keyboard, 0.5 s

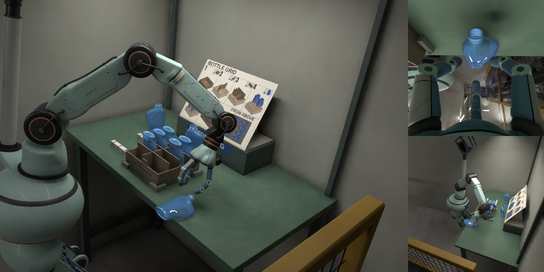R 18 713 1100, -41 84 -35, 27 -25 -93, 59, tips 0 -38 147, 32 18 147, -32 19 147. Base. Camera 805, 4 43 90, 99 -10 0

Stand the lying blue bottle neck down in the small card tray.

> a44 r20 s40 i23 e3 l25
